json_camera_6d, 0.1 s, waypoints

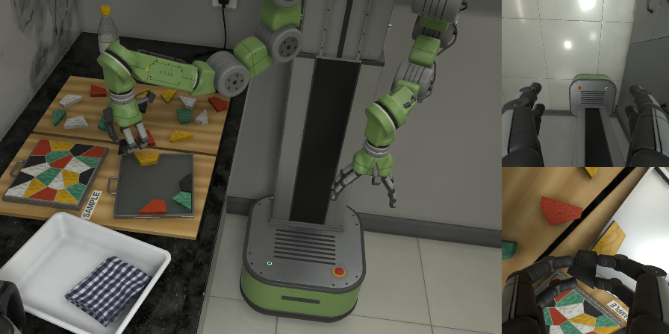R -323 -57 1425, -7 75 66, 66 53 -53, 29, tips 18 -23 130, 18 22 130, -18 20 130, -18 -20 131. L 288 72 1390, -7 75 66, -99 -12 3, 126, tips 18 74 147, 18 -74 147, -18 -74 147, -18 74 147. Base. Camera 978, 7 -75 -66
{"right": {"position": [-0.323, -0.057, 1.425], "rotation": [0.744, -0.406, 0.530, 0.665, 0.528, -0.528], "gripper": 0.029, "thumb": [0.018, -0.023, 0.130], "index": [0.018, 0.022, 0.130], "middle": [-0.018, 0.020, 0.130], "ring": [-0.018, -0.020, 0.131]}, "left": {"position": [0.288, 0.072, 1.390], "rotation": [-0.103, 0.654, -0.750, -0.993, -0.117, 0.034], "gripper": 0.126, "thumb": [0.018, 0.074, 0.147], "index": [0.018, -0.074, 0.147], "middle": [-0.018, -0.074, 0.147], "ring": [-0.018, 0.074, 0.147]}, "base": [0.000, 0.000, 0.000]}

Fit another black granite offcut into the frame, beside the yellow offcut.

{"right": {"position": [-0.313, -0.025, 1.388], "rotation": [0.751, -0.394, 0.530, 0.656, 0.531, -0.536], "gripper": 0.014, "thumb": [0.018, -0.019, 0.129], "index": [0.018, 0.017, 0.128], "middle": [-0.018, 0.015, 0.128], "ring": [-0.018, -0.015, 0.129]}, "left": {"position": [0.288, 0.072, 1.390], "rotation": [-0.103, 0.653, -0.750, -0.992, -0.119, 0.033], "gripper": 0.126, "thumb": [0.018, 0.074, 0.147], "index": [0.018, -0.074, 0.147], "middle": [-0.018, -0.074, 0.147], "ring": [-0.018, 0.074, 0.147]}, "base": [0.000, 0.000, 0.000]}
